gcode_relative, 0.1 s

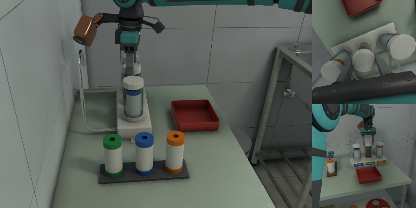R 816 313 163, 0 0 -100, -68 73 0, 56. Camera 157 878 536, 60 -62 -50, -71 -71 3

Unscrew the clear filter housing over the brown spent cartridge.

G91 G1 X0.0 Y0.0 Z0.0 A0.0 B0.0 C0.0 S46.7
